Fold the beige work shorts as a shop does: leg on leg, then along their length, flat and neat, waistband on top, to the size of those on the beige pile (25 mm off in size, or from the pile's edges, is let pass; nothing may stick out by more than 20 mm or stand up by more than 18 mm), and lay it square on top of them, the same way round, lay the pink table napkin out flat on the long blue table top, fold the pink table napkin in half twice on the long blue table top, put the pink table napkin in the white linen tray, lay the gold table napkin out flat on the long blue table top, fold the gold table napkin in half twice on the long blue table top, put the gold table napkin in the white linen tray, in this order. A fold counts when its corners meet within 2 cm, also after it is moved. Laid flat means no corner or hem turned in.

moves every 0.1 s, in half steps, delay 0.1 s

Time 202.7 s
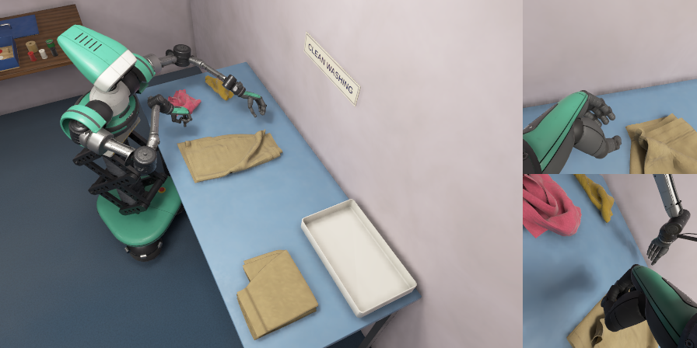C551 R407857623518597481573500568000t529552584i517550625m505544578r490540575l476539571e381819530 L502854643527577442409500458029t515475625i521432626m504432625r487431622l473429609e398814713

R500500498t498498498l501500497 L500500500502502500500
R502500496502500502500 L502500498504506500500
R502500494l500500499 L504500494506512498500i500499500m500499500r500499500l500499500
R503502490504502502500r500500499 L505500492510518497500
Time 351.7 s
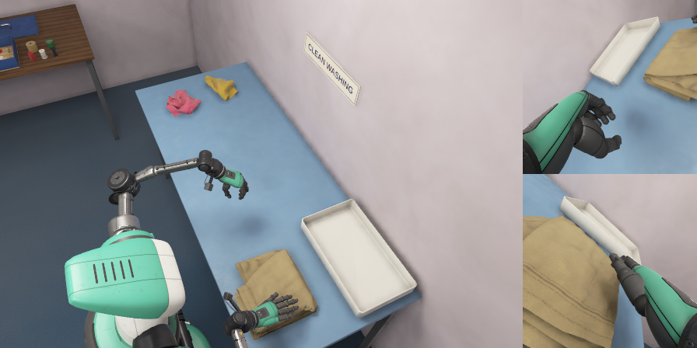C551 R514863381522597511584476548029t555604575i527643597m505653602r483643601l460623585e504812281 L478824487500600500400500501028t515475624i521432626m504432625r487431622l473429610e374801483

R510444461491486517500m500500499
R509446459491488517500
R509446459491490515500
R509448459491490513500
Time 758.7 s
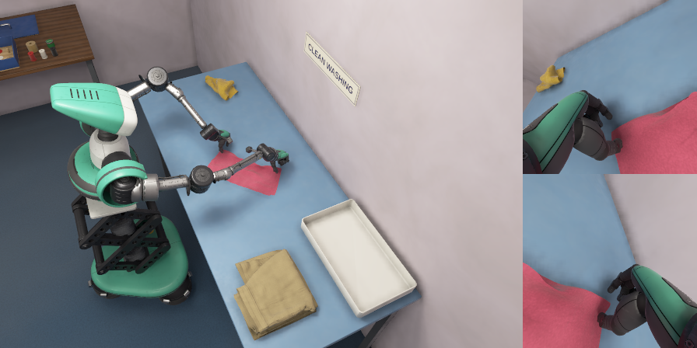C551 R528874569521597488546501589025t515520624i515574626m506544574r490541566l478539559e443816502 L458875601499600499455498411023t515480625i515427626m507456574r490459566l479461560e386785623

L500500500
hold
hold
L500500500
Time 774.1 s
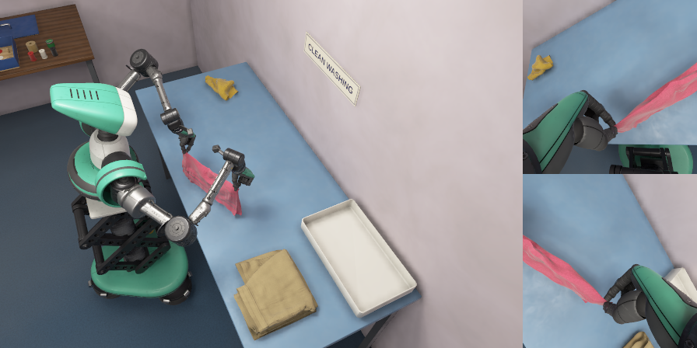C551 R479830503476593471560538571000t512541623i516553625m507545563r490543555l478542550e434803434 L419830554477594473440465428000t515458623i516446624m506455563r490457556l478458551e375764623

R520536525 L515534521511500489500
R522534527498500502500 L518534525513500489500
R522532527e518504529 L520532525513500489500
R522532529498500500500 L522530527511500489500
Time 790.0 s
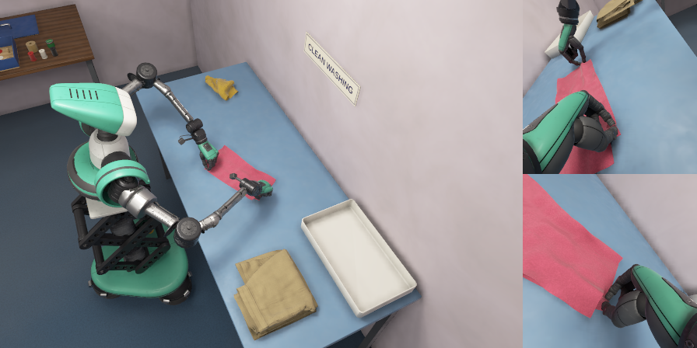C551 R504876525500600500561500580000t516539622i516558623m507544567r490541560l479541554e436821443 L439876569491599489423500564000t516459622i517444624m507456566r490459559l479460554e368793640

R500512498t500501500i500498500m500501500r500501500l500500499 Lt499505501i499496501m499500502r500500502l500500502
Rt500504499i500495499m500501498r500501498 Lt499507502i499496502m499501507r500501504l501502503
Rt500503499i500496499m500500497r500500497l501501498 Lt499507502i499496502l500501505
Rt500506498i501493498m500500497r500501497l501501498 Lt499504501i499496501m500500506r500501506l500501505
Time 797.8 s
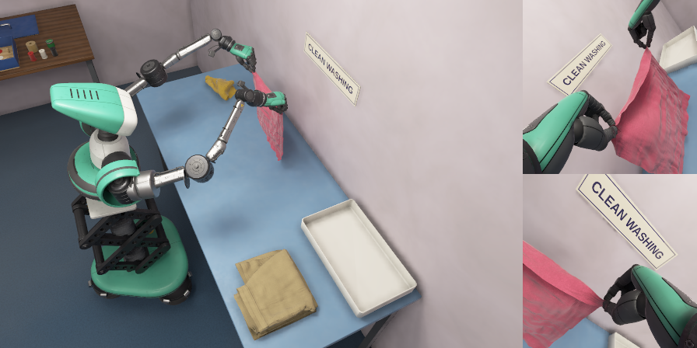C551 R525782569536593510583463542000t515542622i517553624m507545563r490543556l478542551e446784490 L493782639543590494420542544000t515458623i516444624m506455563r490457556l478458551e383776623

hold
hold
hold
hold
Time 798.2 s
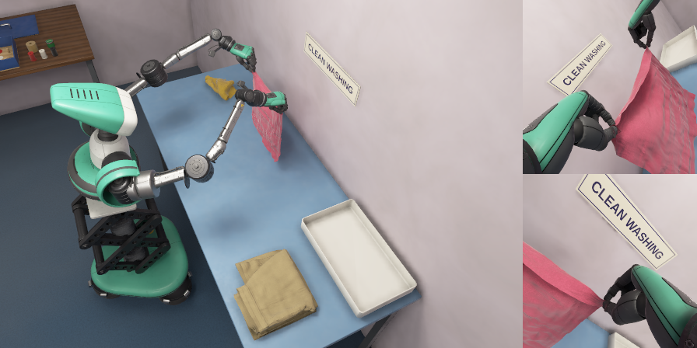C551 R525782569536593510583463542000t515542622i517553624m507545563r490543556l478542551e446784490 L493782639543590494420541544000t515458623i516444624m506455563r490457556l478458551e383776622

hold
hold
hold
hold
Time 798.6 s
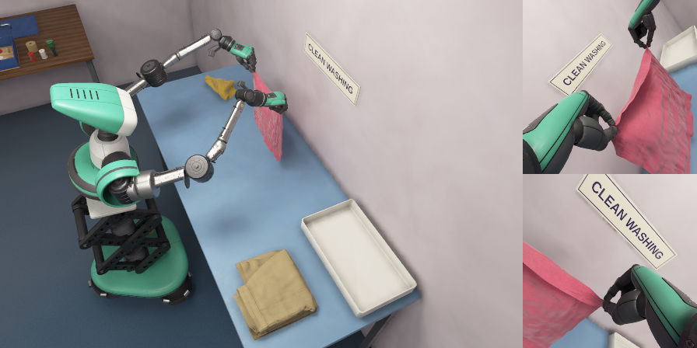C551 R525782569536593510583463542000t515542622i517553624m507545563r490543556l478542551e446784490 L493782639543590494420542544000t515458623i516444624m506455563r490457556l478458551e383776622

hold
hold
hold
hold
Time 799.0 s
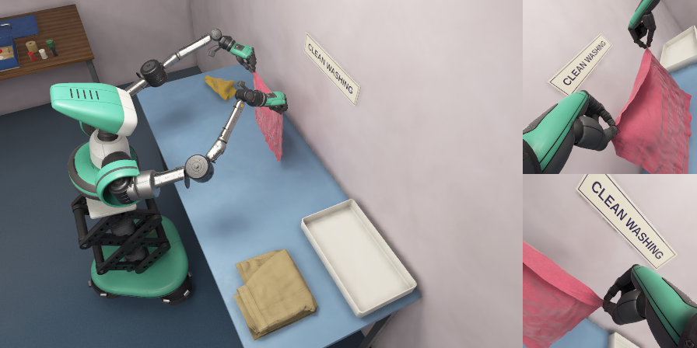C551 R525782569536593510583463542000t515542622i517553624m507545563r490543556l478542551e446784490 L493782639543590494420541544000t515458623i516444624m506455563r490457556l478458551e383776622

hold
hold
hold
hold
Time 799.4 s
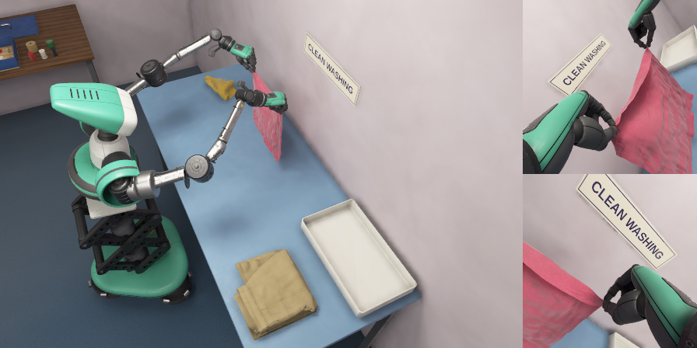C551 R525782569536593510583463542000t515542622i517553624m507545563r490543556l478542551e446784490 L493782639543590494420541544000t515458623i516444624m506455563r490457556l478458551e383776622

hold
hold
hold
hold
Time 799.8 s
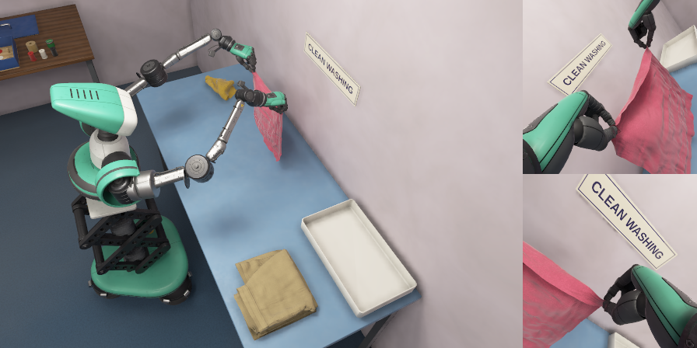C551 R525782569536593510583463542000t515542622i517553624m507545563r490543556l478542551e446784490 L493782639543590494420541544000t515458623i516444624m506455563r490457556l478458551e383776622

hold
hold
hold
R504504502 L504506504
R510512503 L508516505498500500500
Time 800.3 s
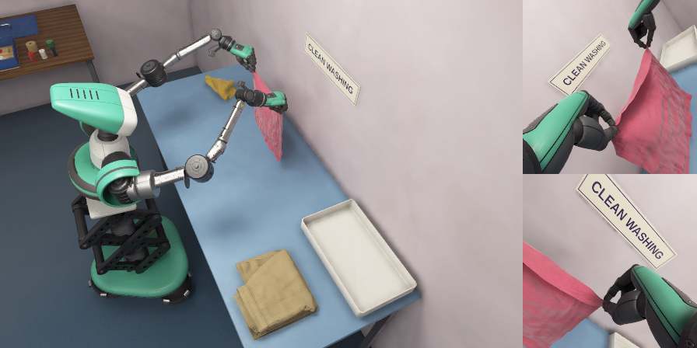C551 R525782569536593510583463542000t515542622i517553624m507545563r490543556l478542551e446784490 L493782639544590494420542544000t515458623i516444624m506455563r490457556l478458551e383776622

R512528505 L510530505
R508540503 L506542504
R500548500498500506500 L496550500500502504500
R490552497497500512500 L484554497500506506500
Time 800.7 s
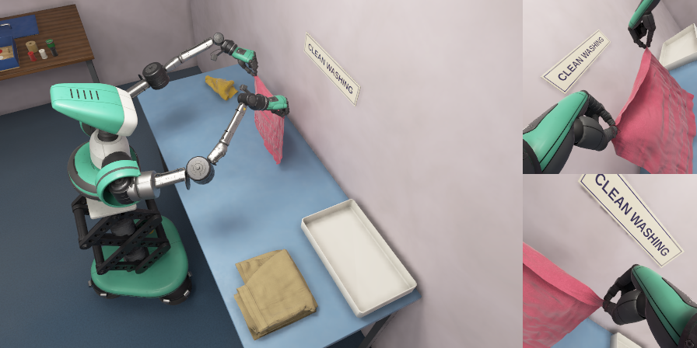C551 R528789569536593509583463542000t515542622i517553624m507545563r490543556l478542551e447787490 L495789640543590493420541544000t515458623i516444624m506455563r490457556l478458551e385779622

R481554491495498514500 L477554489503508508500
R477556487495498514500 L475554486503508508500e463514541
R475552486495498514500i505473485 L471550484503508508500e462514539
R471548484495498512500e504516474 L465546484501508508500e462514537
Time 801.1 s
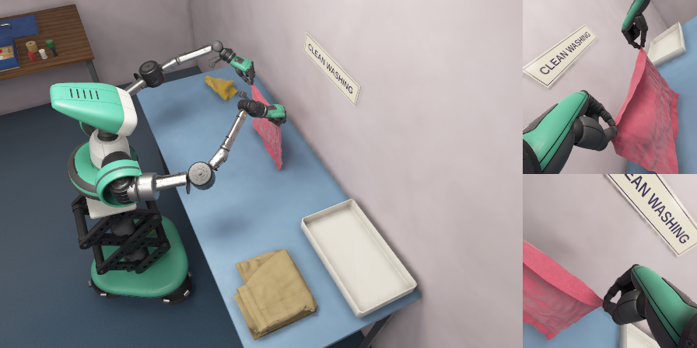C551 R524799568528596507586472544000t515542622i517553624m507545563r490543556l478542551e448792487 L491799638538592493420537548000t515458623i516444624m506455563r490457556l478458551e378784631

R467548484495498512500t504528485 L463546484501508508500
R465542484497500510500i505472484 L463544482500508506500
R463548482495500510500 L461548481500506506500
R465546482495498510500 L461544481500506506500
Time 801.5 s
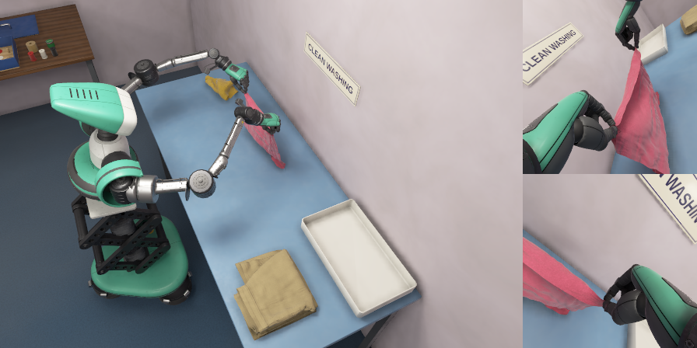C551 R516811564519598504587482545000t515542622i517553624m507545563r490543556l478542551e448796481 L482811634532594491422532553000t515458623i516444624m506455563r490457556l478458551e370787638

R465544484497498512500 L461544481500506506500
R465544484497500512500 L463544482502506506500t504471485
R465546484495500510500i505472484 L463546482502506506500e467506516
R467546482495498510500 L463546482500506506500
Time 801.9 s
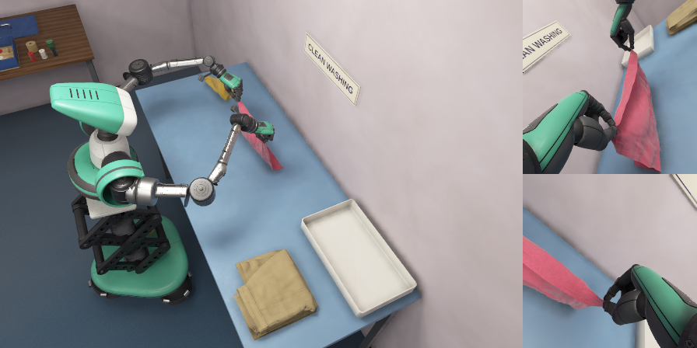C551 R508820561511599501588490546000t515543622i517553624m507545563r490543556l478542551e449801476 L474820630528596491423528557000t515458623i516444624m506455563r490457556l478458551e362791644

R467546484495498512500 L463546482501508508500
R469548484495498512500 L465548482503508508500
R471548486495498512500 L467548482503508508500
R471550486495498512500e499514482 L467548482503508508500
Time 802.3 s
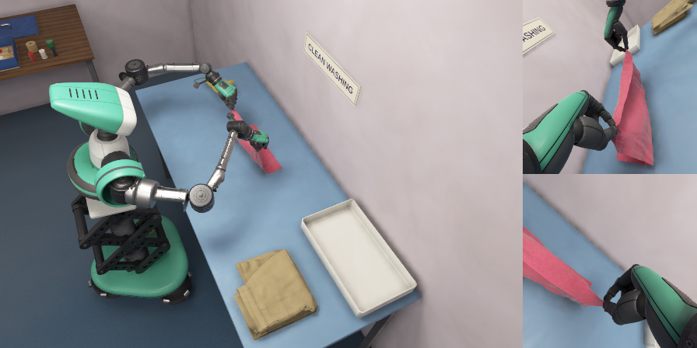C551 R502829558504600498588497548000t515543622i517553624m507545563r490543556l478542551e448805471 L467829627524597491424524561000t515458623i516444624m506455563r490457556l478458551e356793646

R469550486495498512500 L467548482502508506500e481512509
R469550486493498512500 L465548484502508506500e480508507
R469548486493498514500 L465546484503508508500e482506505
R469546486495498514500 L465546482503508508500
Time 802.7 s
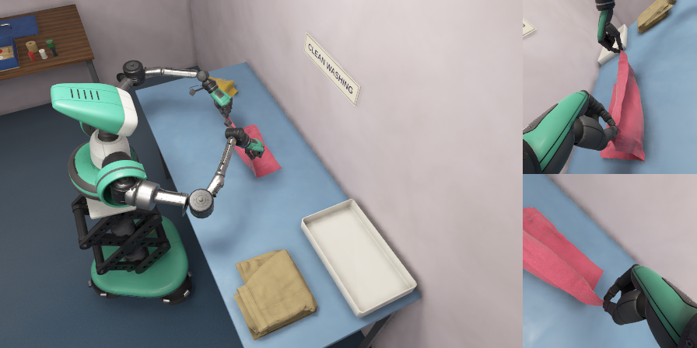C551 R495841554494600493587508549000t514543622i517553624m507545563r490543556l478542551e447809467 L459841623518598492427519566000t516458623i516444624m506455563r490457556l478458551e352796648

R467550484493498514500 L463550480503508508500
R469546484493498514500 L465546482505508508500
R465546484493498514500 L463546482505508508500
R465544484495498512500 L461544481503508508500
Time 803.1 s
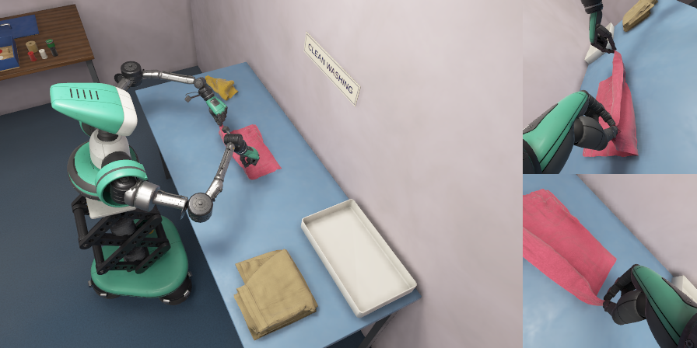C551 R487852551484598488585520550000t514543622i517553624m507545563r490543556l478542551e446812465 L451851619512599494430513570000t516458623i516444624m506455563r490457556l478458551e348798649

R463544482495498510500 L461542481503508508500
R463542482493498512500 L461542479505508508500
R461540482493498514500 L456540477505510508500e486500503
R461538482493496516500 L457536479505510508500
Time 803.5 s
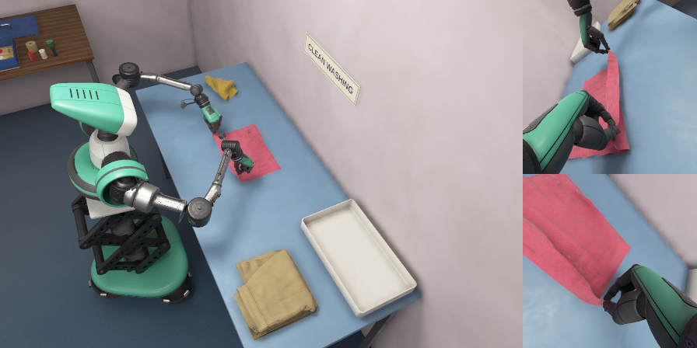C551 R479861547476596484582529550000t514543622i517554624m507545563r490543556l478542551e445816462 L442861615506600496434507574000t516458623i516444624m506455563r490457556l478458551e345800650

R463532482493496514500 L459528481505510508500
R465524482493498512500 L461524481503508508500
R473516486495498508500 L471516484502506506500
R481508491497498508500 L479508489502504504500
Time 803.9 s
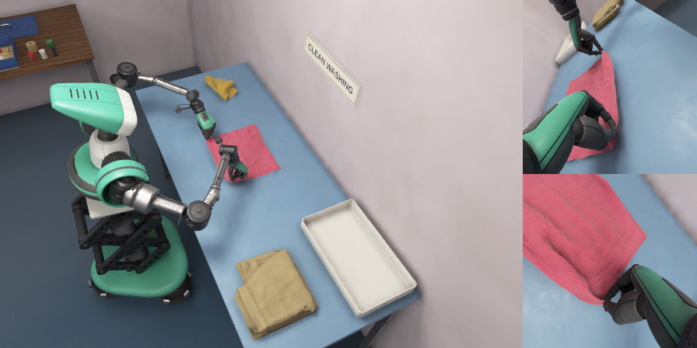C551 R471867543467592479577539550000t514543622i517554624m507545563r490543556l478542551e444819460 L434867611501600498438502579000t516458623i516444624m506455563r490457556l478458551e342800651

R490502497 L490502495502504502500
R496500500498500502500
R500500500
hold
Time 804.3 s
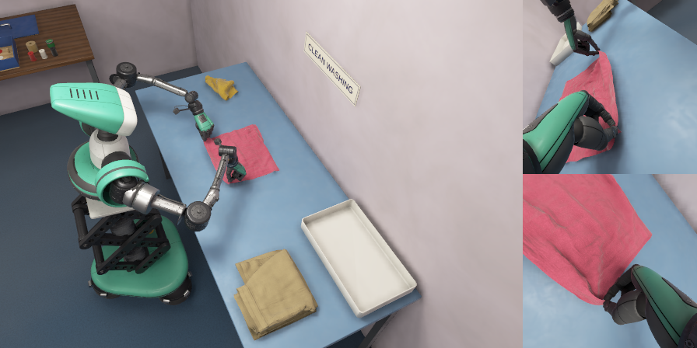C551 R469868543465591477576542549000t514543622i517554624m507545563r490543556l478542551e444819460 L432867610500600500440500580000t516458623i516444624m506455563r490457556l478458551e341800651

hold
B498500500
B488500500
B473500501
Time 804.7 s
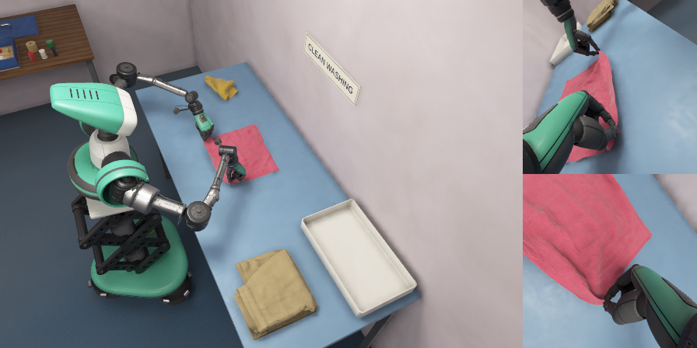C551 R469868542464591477576542549000t514543622i517554624m507545563r490543556l478542551e443819460 L432868610500600500440500580000t516458623i516444624m506455563r490457556l478458551e341800651

B459500501
B448500502
B442499502
Ri506471483 B441499502
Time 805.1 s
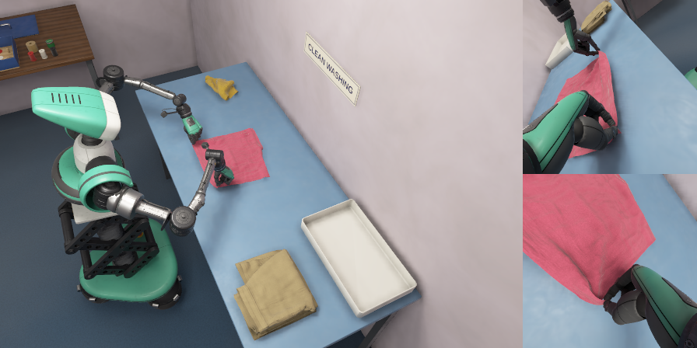C551 R456868537464591477576542550000t514543622i517554624m507545563r490543556l478542551e430819454 L418867604500600500440500580000t516458623i516444624m506455563r490457556l478458551e326800644

B447500501
B456500501
B469500501
B484500501
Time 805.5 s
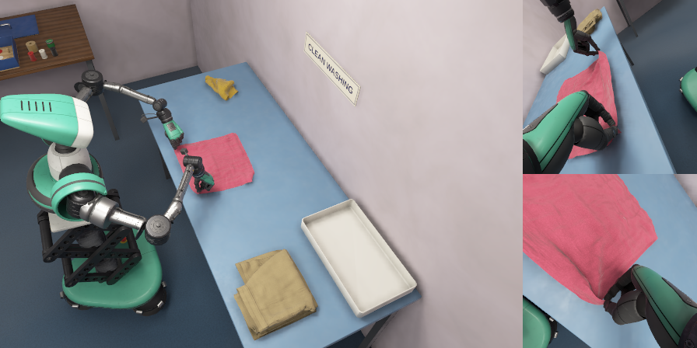C551 R434867527465591477576542550000t514543622i516554624m507545563r490543556l478542551e410819445 L396867594500600500440500580000t516458623i516444624m506455563r490457556l478458551e305800635

hold
hold
hold
hold
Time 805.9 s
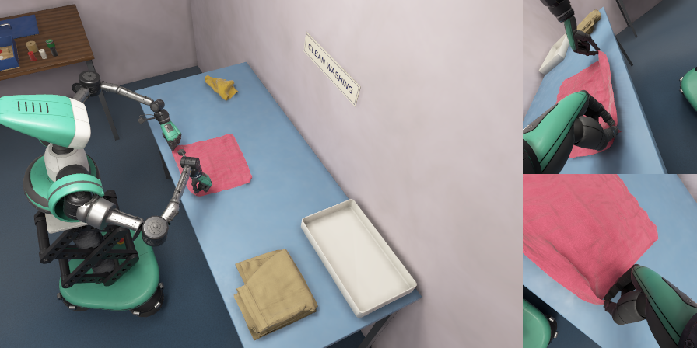C551 R432868526465591477575542550000t514543622i516554624m507545563r490543556l478542551e406819443 L393868593500600500439500580000t516458623i516444624m506455563r490457556l478458551e301800633

hold
hold
hold
hold
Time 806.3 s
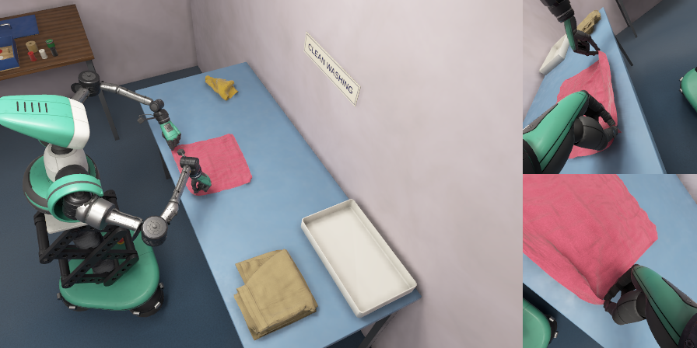C551 R431867526465591477576542550000t514543622i516554624m507545563r490543556l478542551e406819443 L393867593500600500439500580000t516458623i516444624m506455563r490457556l478458551e301800633

hold
hold
R500490500 L500490500
R502478502502500498500 L504480502
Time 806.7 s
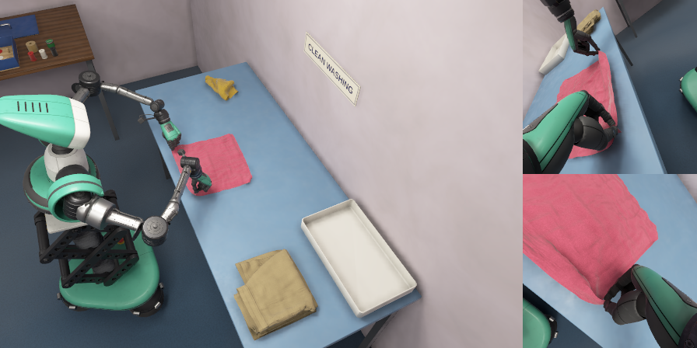C551 R431868526465591477575542550000t514543622i516554624m507545563r490543556l478542551e406819443 L393867593500600500439500580000t516458623i516444624m506455563r490457556l478458551e301800633

R504466502504502496500 L506466504
R506454502504502494500 L508456503
R508444503504502494500 L510444505
R508438503504502494500 L514438505
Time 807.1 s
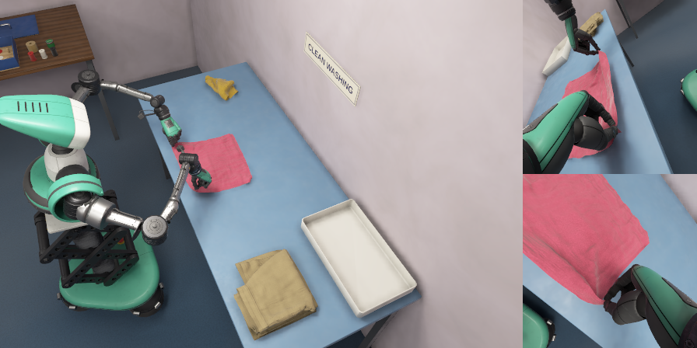C551 R432861526467592479577539550000t514543622i516554624m507545563r490543556l478542551e406817443 L394861594500600500439500580000t516458623i516444624m506455563r490457556l478458551e302799633

R510436503504502494500 L514436507
R510434503503502492500 L514436507e510478497
R510436505503502492500 L514436507e510476497
R510436505504502494500e506472506 L514436505e514476495
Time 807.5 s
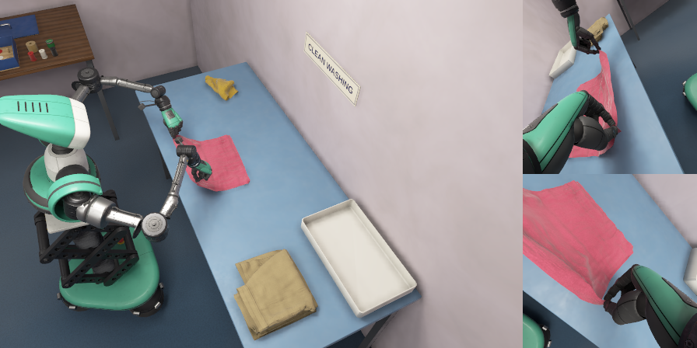C551 R434848527472594482580534550000t514543622i516554624m507545563r490543556l478542551e408813443 L397848595500600500439500580000t516458623i516444624m506455563r490457556l478458551e303795633

R510436505504502494500 L514438507
R510434505506502494500 L514436507
R508438503504502494500 L514438507500502500500
R510436503504504494500 L516436507
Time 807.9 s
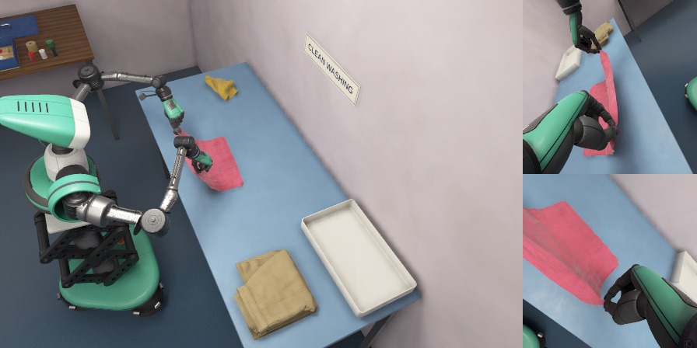C551 R437833529476596486582528550000t514543622i517554624m507545563r490543556l478542551e409807445 L401833597500600500440500580000t516458623i516445624m506455563r490457556l478458551e306791632

R512436503504504494500 L516436507
R512436505504502494500 L516436507e517476491
R510436505504502494500 L514438507e523470488
R510436505504502494500 L514436507500502500500
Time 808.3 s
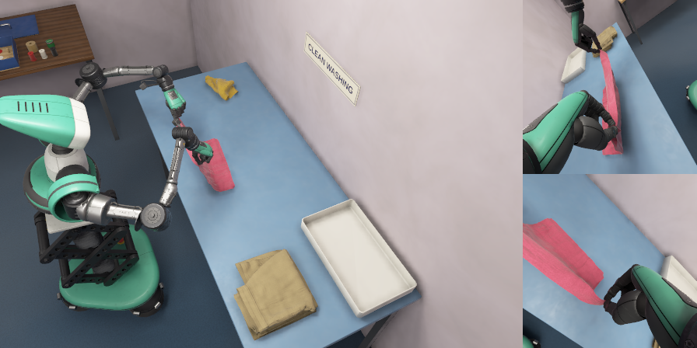C551 R440820530481597488584523549000t514543622i517554624m507545563r490543556l478542551e410802447 L404820599500600500440500580000t516458623i516445624m506455563r490457556l478458551e310787630

R510438503504502494500 L516438507
R510440505504504494500 L516438507
R512436505504504494500 L518438507502502500500
R512436505502502494500 L518436507
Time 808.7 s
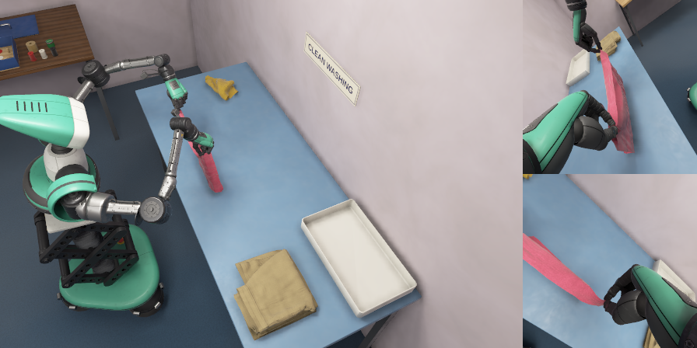C551 R442807531485598492586517547000t514543622i517554624m507545563r490543556l478542551e410796451 L408807600500600500441500581000t516458623i516445624m506455563r490457556l478458551e315782627

R512438503502502494500 L516438507500502500500
R512438505504502494500 L516438507e528466474
R512436503504502494500 L516438507e528468472
R512438503504502496500e495462518 L516438507e536472470
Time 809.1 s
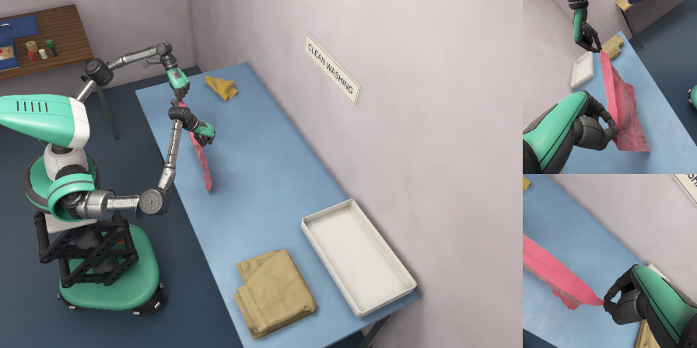C551 R445794532489599494587513547000t514543622i517554624m507545563r490543556l478542551e410790455 L412794602500600500442500582000t516458623i516445624m506455563r490457556l478458551e322776623

R510442503504504496500 L514442507e534476470
R508452505502502496500 L512452505500502500500e530474468
R506464504502502496500 L510464503
R504474502 L508474501
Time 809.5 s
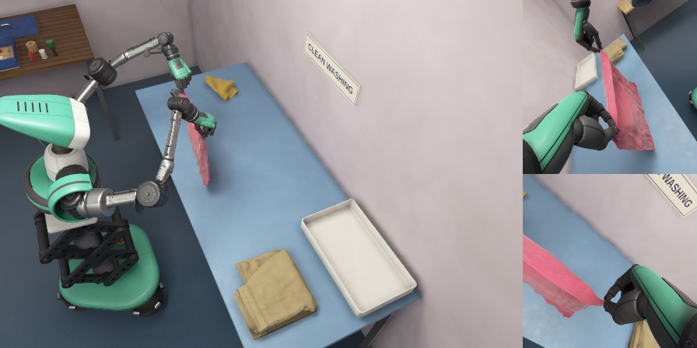C551 R448783533491599495589510545000t513543622i517554624m507545563r490543556l478542551e409783459 L415782603500600500443500582000t516458623i516445624m506455563r490457556l478458551e329771616

R502486500 L504488502
R502494500500500498500
hold
R498500500 L498498500
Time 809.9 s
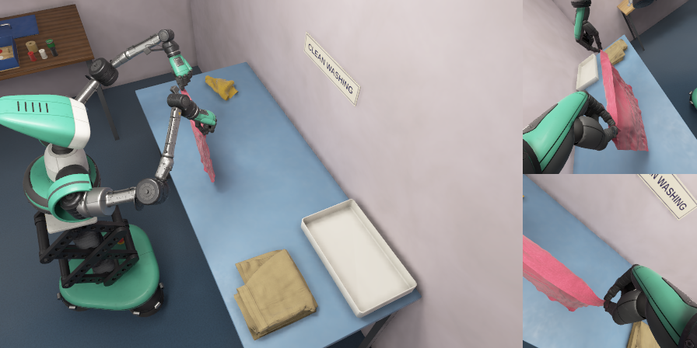C551 R448780533492600496589509545000t513543622i517554624m507545563r490543556l478542551e408781460 L415780603500600500443500582000t516458623i516445624m506455563r490457556l478458551e331769613

hold
hold
hold
B503500500
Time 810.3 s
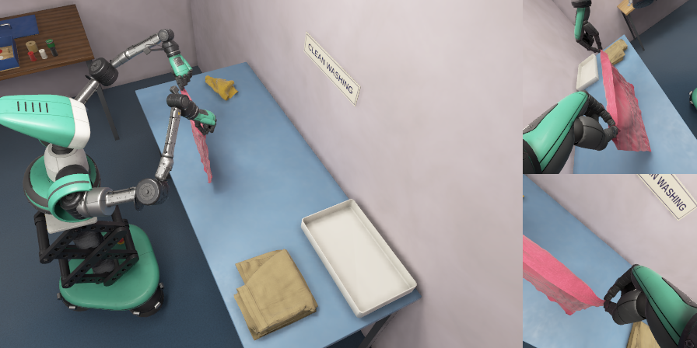C551 R448780533493600496589508545000t513543622i517554624m507545563r490543556l478542551e409781460 L415780603500600500443500582000t516458623i516445624m506455563r490457556l478458551e331769613

B508500500
B513500500
B518500500
B522500499
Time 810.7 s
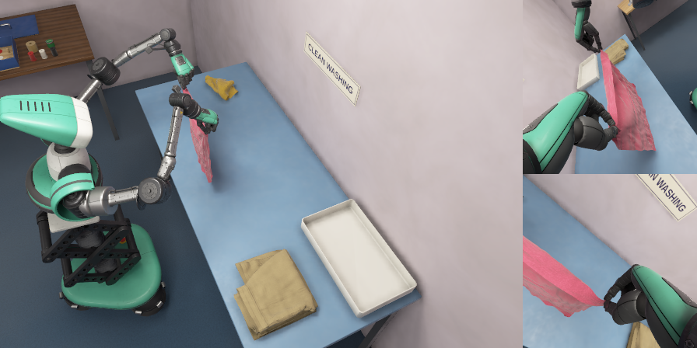C551 R451780535493600496589508545000t513543622i517554624m507545563r490543556l478542551e411781461 L418780605500600500443500582000t516458623i516445624m506455563r490457556l478458551e334769615

B526500499
B529500500
B531500500
B534500499
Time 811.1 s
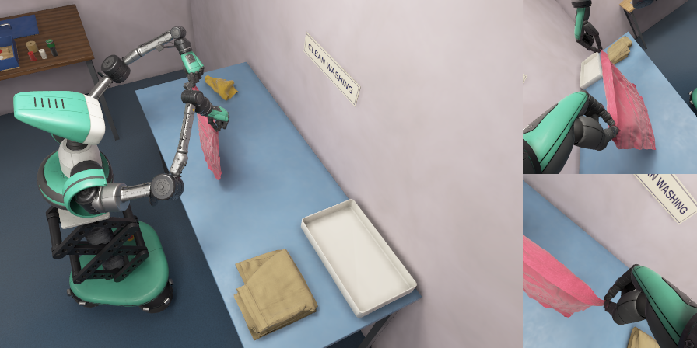C551 R460780539493600496589508545000t513543622i517554624m507545563r490543556l478542551e421781466 L427780609500600500443500582000t516458623i516445624m506455563r490457556l478458551e343769619

B536500499
B537500500
B537500500
B538500499
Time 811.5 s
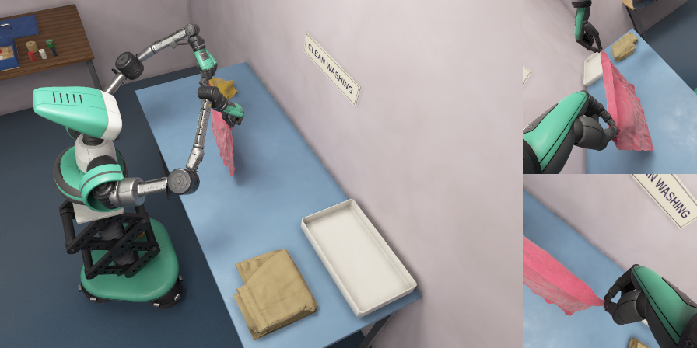C551 R476780546492600496589509545000t513543622i517554624m507545563r490543556l478542551e434781472 L443780616500600500443500582000t516458623i516445624m506455563r490457556l478458551e357769625

B537500499
B536500499
B534500500
B532500500
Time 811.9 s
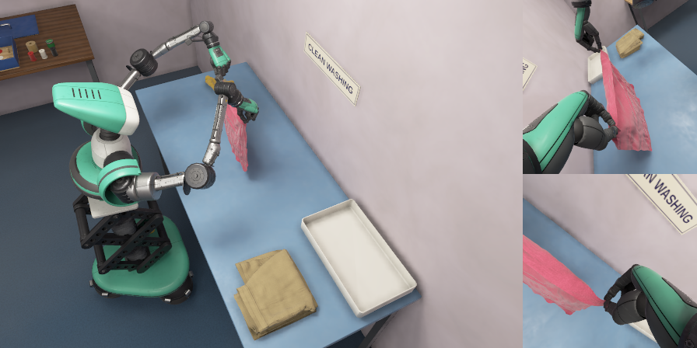C551 R490780552492600496589509544000t513543622i517554624m507545563r490543556l478542551e448781478 L457780622500600500443500582000t516458623i516445624m506455563r490457556l478458551e371769632

B528500500
B525500499
B521500499
B517500500
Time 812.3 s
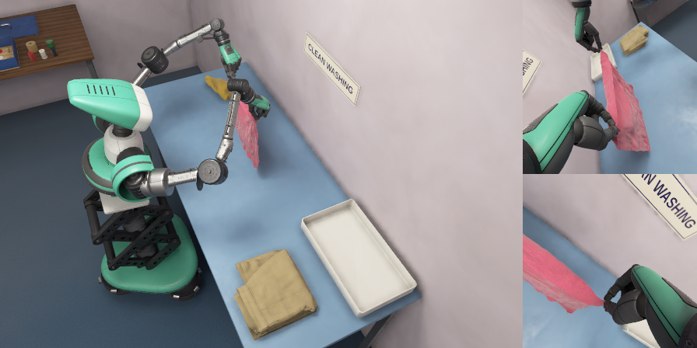C551 R501780557492600496589509544000t513543622i517554624m507545563r490543556l478542551e459781483 L468780627500600500443500582000t516458623i516445624m506455563r490457556l478458551e383769637

B512500500
B507500500
hold
hold
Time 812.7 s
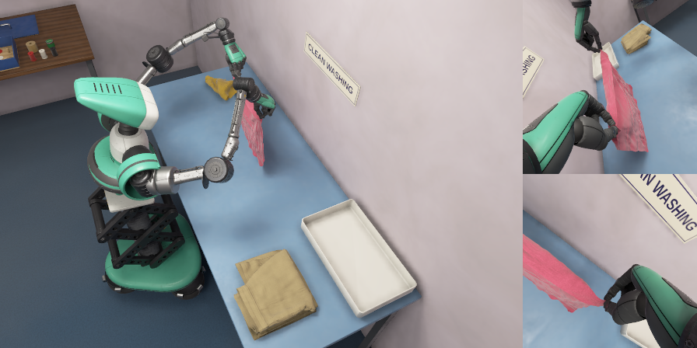C551 R505780559492600496589509544000t513543622i517554624m507545563r490543556l478542551e464781485 L472780629500600500443500582000t516458623i516445624m506455563r490457556l478458551e388769639

hold
hold
hold
hold
